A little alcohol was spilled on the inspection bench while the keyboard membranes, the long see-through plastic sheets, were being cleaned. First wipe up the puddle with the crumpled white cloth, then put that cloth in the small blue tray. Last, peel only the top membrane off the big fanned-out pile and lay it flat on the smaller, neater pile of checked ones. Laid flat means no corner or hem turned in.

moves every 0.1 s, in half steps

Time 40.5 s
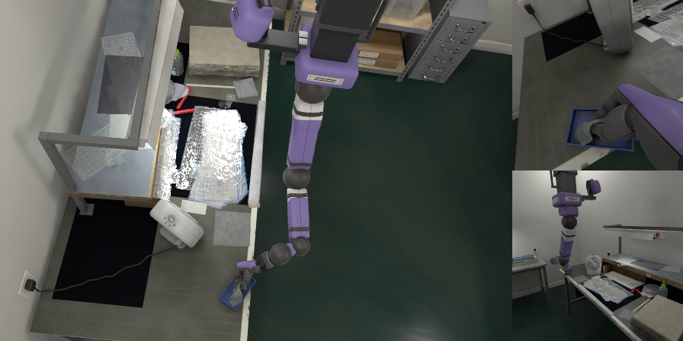C562 R534931346477566429436545562000t511543623i517553620m507535573r492529564l483531556e581870436

R502526501
R502516501
hold
hold
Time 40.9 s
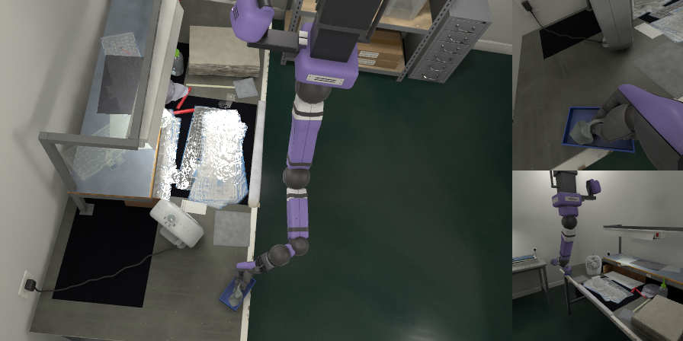C562 R534934346477566429436545562000t511543623i517553620m507535573r492529564l483531556e581870436

hold
Rt505512496i501494498m500499499r499500500l500500502
Rt505498499i500505501m500499505r500500504l501500506
Rt504482500i498517503m500499509r500501509l500501508
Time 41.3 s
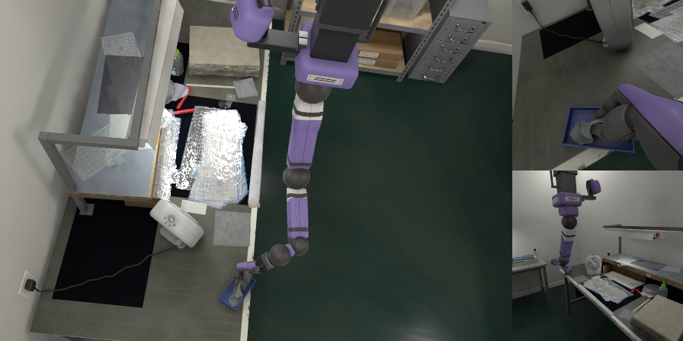C562 R534934346477566429436545562000t513541623i517556621m506534574r492529567l483531559e581870436

Rt504478499i498521502m500501509r500501507l500500508
Rt501480499i498517501m500501505
Rt500490499i499508500m500501503r499501503l500500503
Rm500501503r500501503l500501502
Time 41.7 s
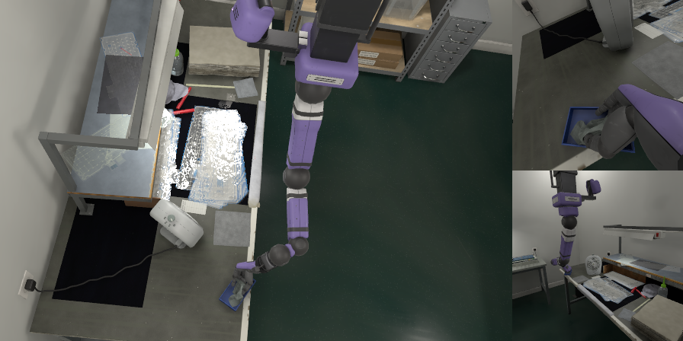C562 R534934346478566429436545562019t515520622i515575623m506535582r491530574l482531566e581870436

Rr500501503l500501502
Rm500501503r500501503l500501502
Rl500501504
R498498499m500500502
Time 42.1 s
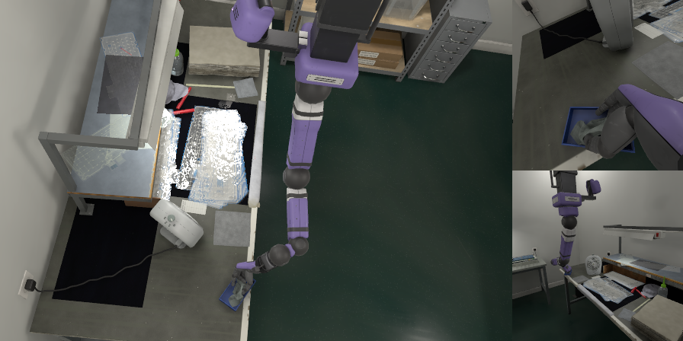C562 R534934346478566429436545562021t515520622i515575623m506536586r492531578l482532569e581870436

R498496499m500500501
R500486500
R500476500l500500501
R500466500500498500500
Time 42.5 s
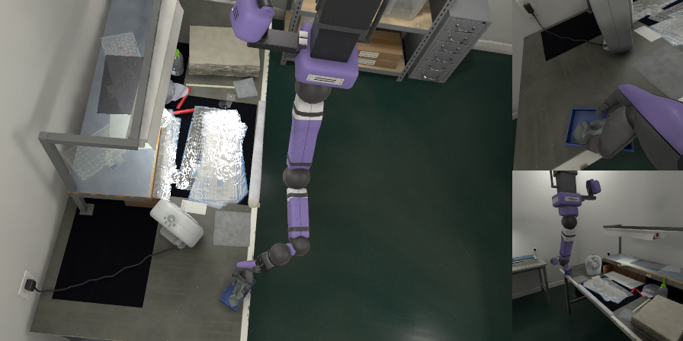C562 R534930346478566429436545562021t515520622i515575623m506536586r491531578l482532570e581870436

R499458502500496500500
R496452505500492500500
R492446507500486500500
R492446507500484500500
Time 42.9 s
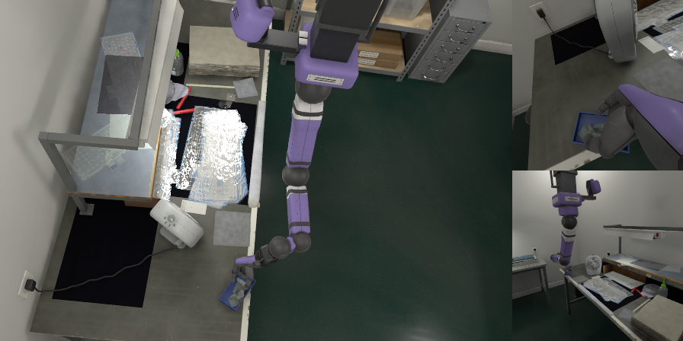C562 R533919348484566427431545557021t515520622i515575623m506536586r491531578l482532570e580871438

R494456508500486500500
R496472505500490500500
hold
R500498500
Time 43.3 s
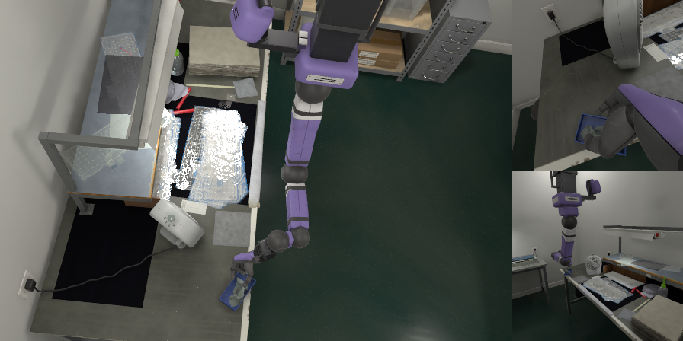C562 R533914348488566426428545553021t515520622i515575623m506536586r491531578l482532570e579872441

hold
hold
R494496515497494500500
R486494535496486502500
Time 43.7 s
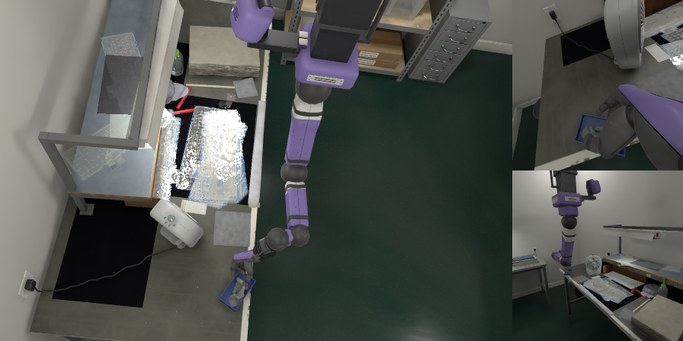C562 R532913350490565425426546550021t515520622i515575623m506536586r491531578l482532570e579873443

R478496563498480506500
R473490580500474507500
R466486599503470512500
R462486611506468515500
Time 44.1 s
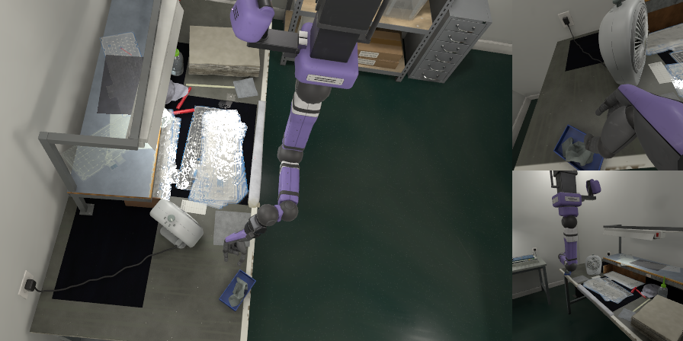C562 R526911369500566425415539534021t515520622i515575623m506536586r491531578l482532570e578878464

R464488615511470516500
R462488617514474518500
R462490617517478518500
R464494618519482514500
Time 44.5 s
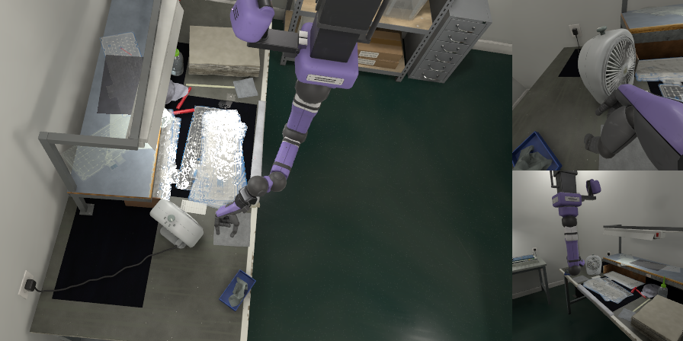C562 R517909395505575434405524521021t515520622i515575623m506536586r491531578l482532570e583878489

R465496616520486513500
R466500615520490513500
R466504615522494511500
R468508613524498508500
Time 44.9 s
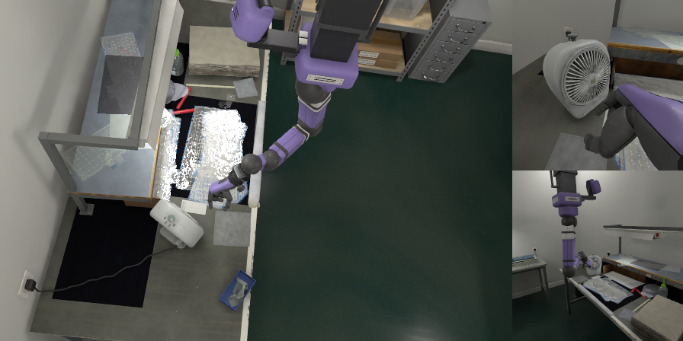C562 R510909421502585448402513517021t515520622i515575623m506536586r491531578l482532570e598874497

R469510614525500506500
R468512616524502505500
R471516618524504505500
R472518617523504502500
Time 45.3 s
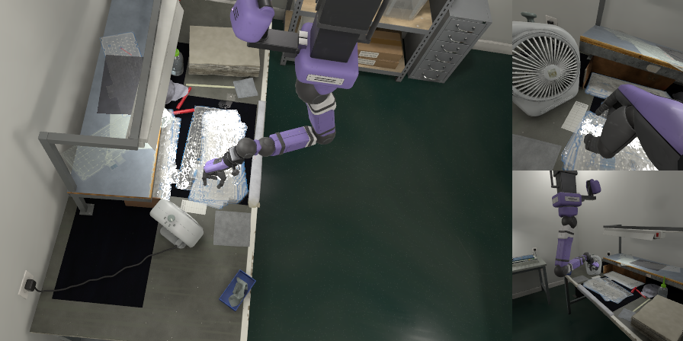C562 R503912447498593464402505520021t515520622i515575623m506536586r491531578l482532570e610872489

R476520615523502502500
R476522612522502501500
R478524613523502500500
R478524613521500498500
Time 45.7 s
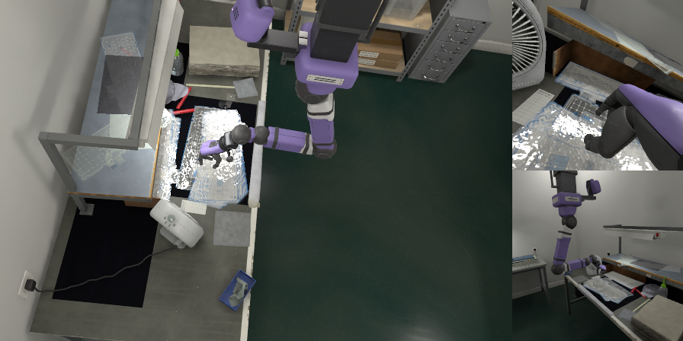C562 R498918472497598480402502522021t515520622i515575623m506536586r491531578l482532570e610873473

R479524614522496497500
R479526614523492492500
R482524601520490490500
R484520585516488489500
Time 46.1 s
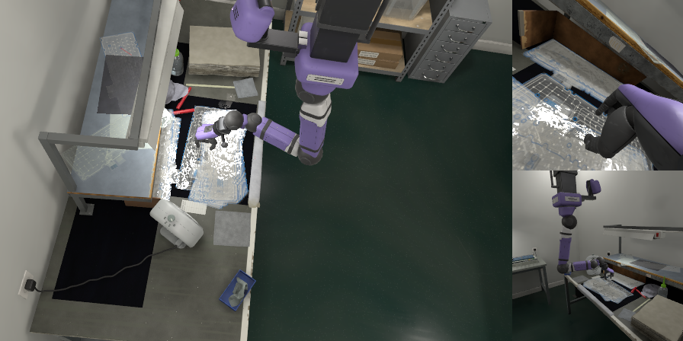C562 R494923495503600496401504516021t515520622i515575623m506536586r491531578l482532570e597876466

R490516563512492491500
R494510545
R499506524
hold
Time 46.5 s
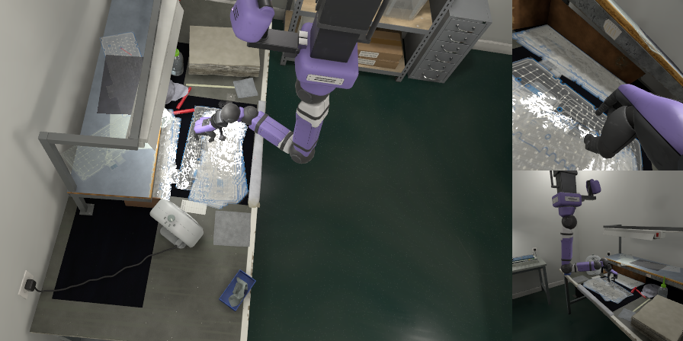C562 R492925504506600499401506514021t515520622i515575623m506536586r491531578l482532570e589878468

hold
hold
hold
Rt500496501i500507499m500502503
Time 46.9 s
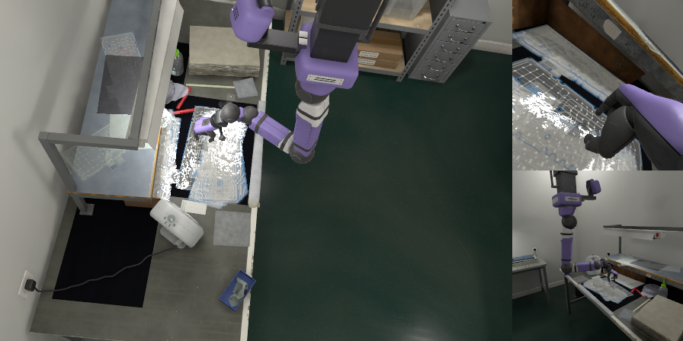C562 R492925504506600499401506514021t515520622i515575623m506536586r491531578l482532570e589878469

Rt500479503i501525496m498515517r499504510l500501503
Rt498461497i501544485m497551529r496530532l495516523
Rt499454487i504542481m497581518r494573533l490549532
Rt500463481i506531480m499574502r495586515l486580511
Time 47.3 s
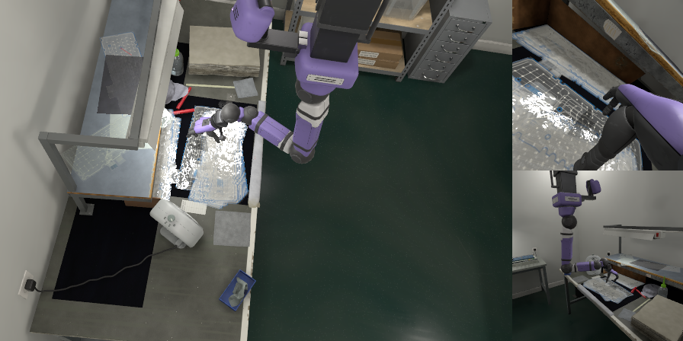C562 R492925504506600499401506514093t514477618i517620608m503598616r486577615l474560600e589878468

Ri505515488m501543491r500572491l491575486
Rt501492492i503507494m501519492l497543479
Rt501497496m501511494r502515490l501514487
Rt501501500i500498503m500502501r501499501l502500500
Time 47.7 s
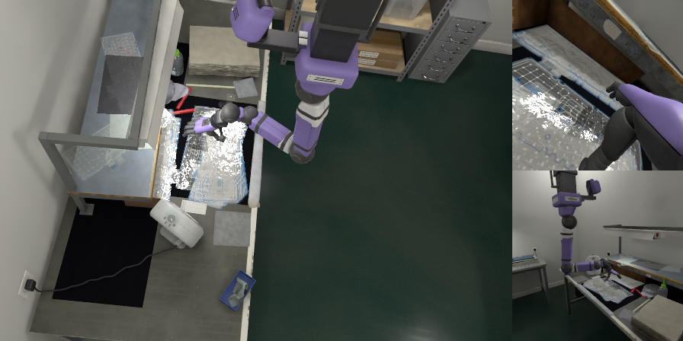C562 R492925504506600499401506514093t515463605i521630599m504630605r487631600l469620582e589878468

R500512500t500504502i500495505m500497504r500496504l502498503
R498526499i500494505
R498536499t500505503i500493505m500495504r500496504
R499540502t500505504r500496503
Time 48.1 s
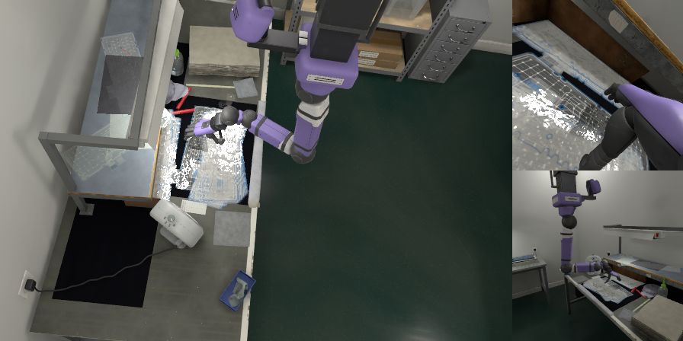C562 R492931503506600499401506514093t515468608i521623606m504624610r488625606l470617585e590878468

R499540502t500503503m500498501
R498538499t500502501
R498530499t500503502i500499501m500499501
R500522500t500501500i500500501m500500501
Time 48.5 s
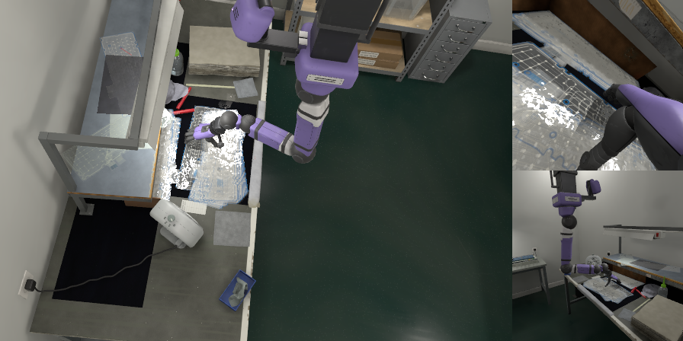C562 R492939503506600499401506514093t515472611i521621607m504623611r488623607l470617585e591878469

R499516502
R500512500
R500512500i500500499
R500514500m500500499
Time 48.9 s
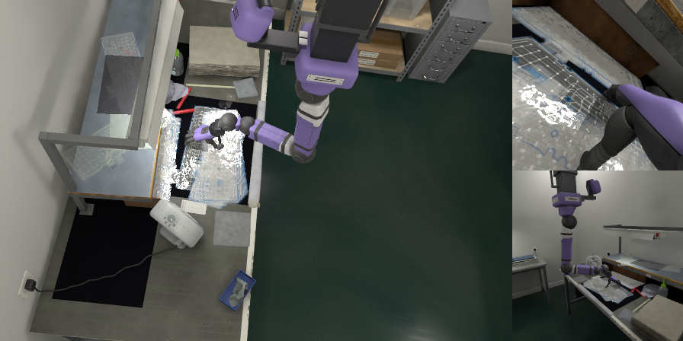C562 R492942504506600499401506514093t515472611i521621607m504623612r488623607l470617585e590878469

R500508500
hold
hold
Rt500500501
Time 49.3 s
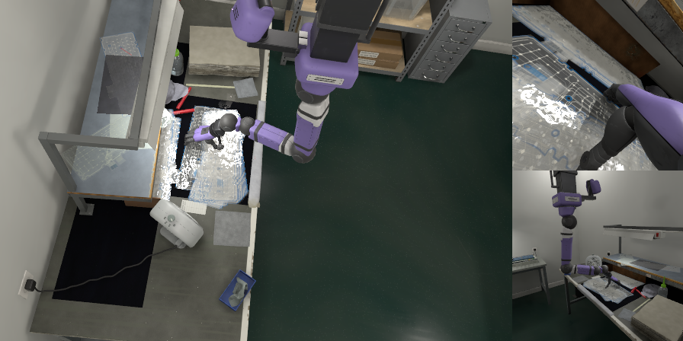C562 R492942504506600499401506514093t515471611i521621607m504623610r488623607l470617585e591878469

Rt500501502i500499501m500498502r500499501l501497503
Rt501505506i500491507m500490508r500491507l501490509
R503502500t500513508i500490508m500488509r500490508l501489510
R503502500500500497500i500489508m500487509r500489508l501490508
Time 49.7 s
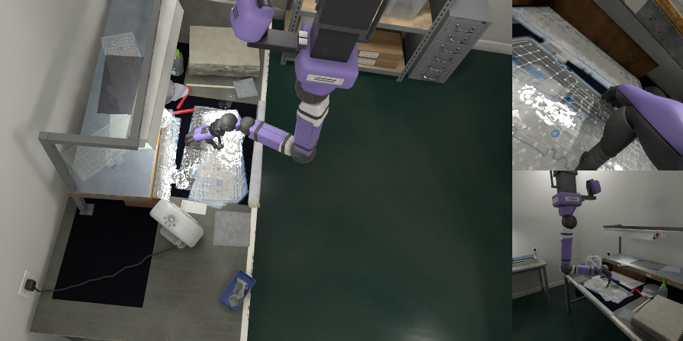C562 R491941504505600500401505514093t515474614i521613614m504621615r488615614l471608594e591878469

R507502498i500490506m500485508r500492505
R508502499i500494504m500488506r500494504l500496503
R508504499t500507503i500496502m500487505r500495502
R507504498t500507503r500497501
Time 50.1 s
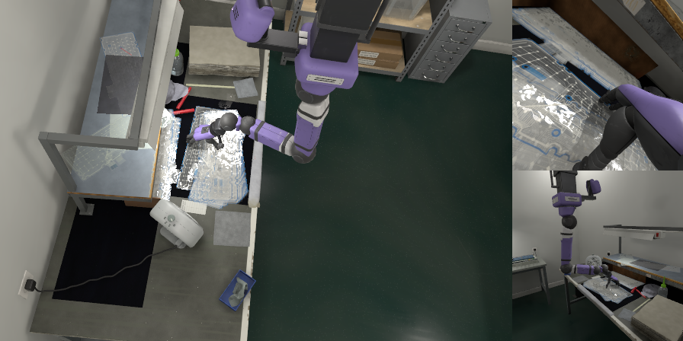C562 R492940504506600500401506514093t515481618i521605618m504616619r488607619l472603598e591878469

R506502499t500510504i500497501m500491503r500497501l500498501
Rt500518503i500489503m500486503r500494501l500496503
Rt501535504i500480505m500480505r500492501l500495503
Rt502538502i500479504m500480504r500494500
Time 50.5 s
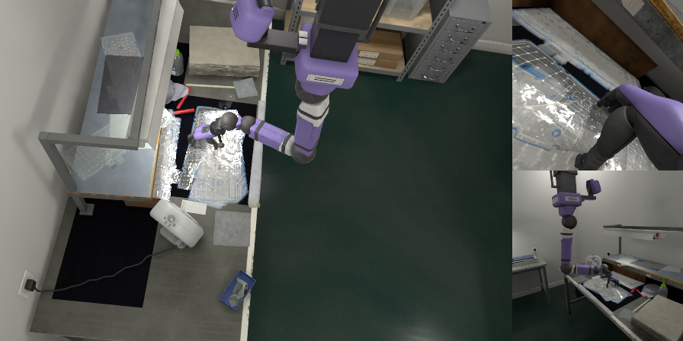C562 R492939504506600500401506514089t515494622i521591622m504606622r488600620l472598600e591878469

Rt501533502i500483503m500481503r500497499l500497501
Rt501525502i500490501m500486501r500494500l501495502
Rt500517501i500491501m500486500r500488500l501490504
R504514498498500499500t500508500i500496500m500491499
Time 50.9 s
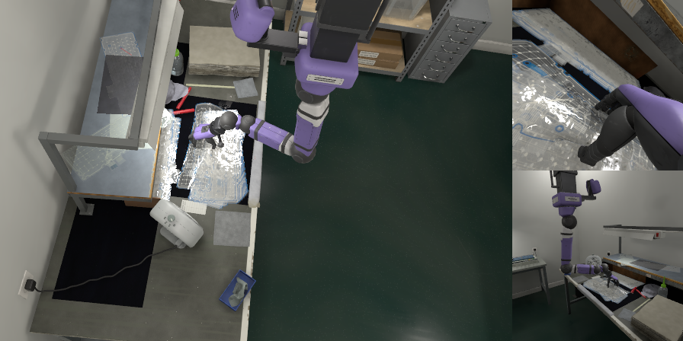C562 R492939504507600500401507514073t515501623i521586623m504593623r488590620l472591604e591878469

Rt500498499i500502499m500497499
Rt500496499i500503500r500497500l500497501
Rt500499500i500502500r500497500l500498501
Rm500499501
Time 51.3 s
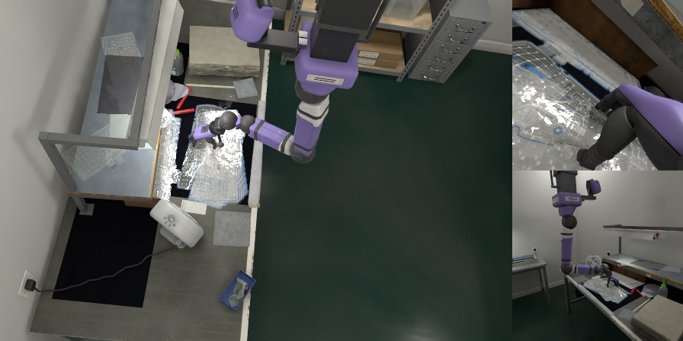C562 R492939504507600499401507514077t515497622i521588623m504592622r488585620l472586605e590878469

hold
R504510498t500503500i500498500m500498500
R497508500t500509500i500496500m500496500
R492504501500500500500t500515501i500493501m500495500
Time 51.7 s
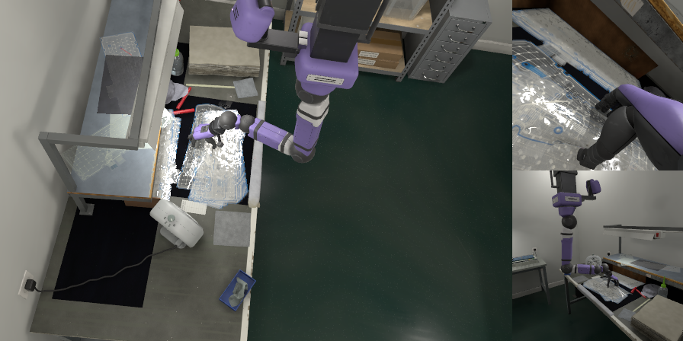C562 R491939504507600499401507514075t515499622i521587623m504591623r488584620l472585605e590878469

R497504500t500517500i500491500m500494500l500499500
R504502501500500503500t501518500i500489501m500494500r500497500l500497501
R508502499501500506500i500489500m500494500r500496500l500497501
R511502498501500506500t501516499i500489500m500494500r500495500l500496501
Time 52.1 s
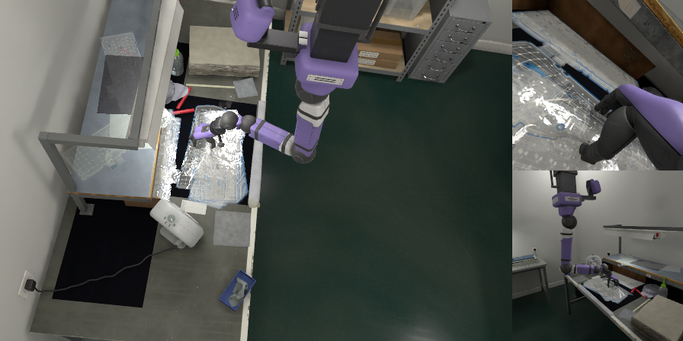C562 R492939504504600500401504514061t515506623i521582623m504584623r488581620l472583606e591878469

R512502497501500506500t500515499m500495500r500496500l500496501
R511502498501500506500t500514498i500491499m500495499r500496500l500496501
R511500498501500506500t501513498i500491499m500495499r500495500l500495501
R510500497501500506500t501514498i500489499m500493499r500493500l500493501
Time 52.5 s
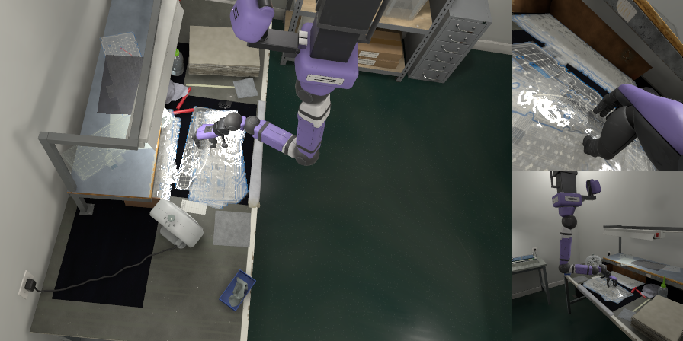C562 R494938504501600500401501514043t515517621i521574623m504578622r488576620l472577607e594877466

R510500497501500506500i500490499m500494500r500493500
R510498497501500506500t501510499i500491499m500495500r500494500l500495500
R511498498t501510498i499491499m500495500r500494500l500495500
R511498498500500503500t501510498i499491499m500494500r499495500l500494500
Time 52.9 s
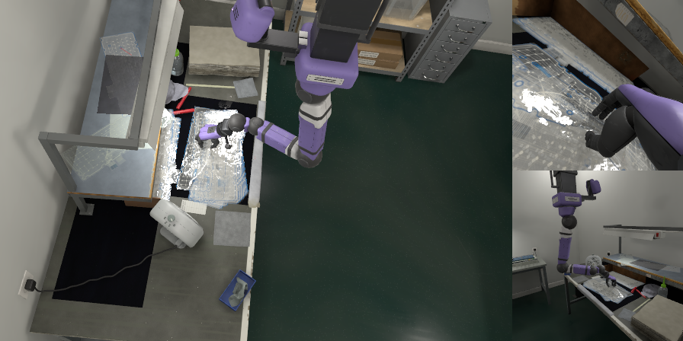C562 R496938503498600501401498514029t516525621i521568623m504571622r488568620l472570608e596876463

R508498499t501509498i500490499m500494500r500495500l500495500
R508500499t501509498i500490498m500495499r500495500l500495500
R508500499t501509498i500490498m500496499r500494500l500496500
R510500500500500497500t500509498i500490498m500496499l500496500
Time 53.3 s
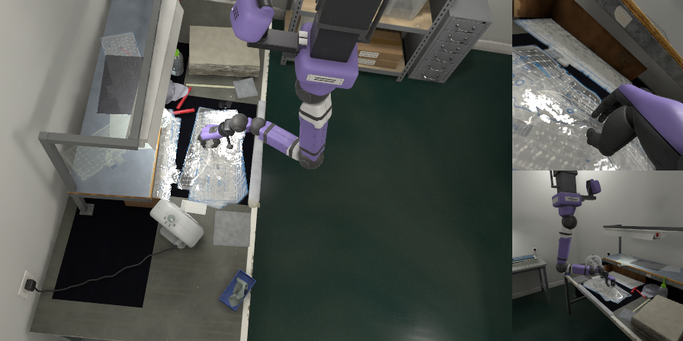C562 R498937503497600501401497514018t516530620i521562622m504564621r488563620l472564608e597876462

R511500498m500497500r500496499
R508498499t501507499i500493499r500497499l501497500
R508500499500500497500t501507499i499493499m500498501r500497500
R506500499498500496500i499493498m500497500r500497500l500497500
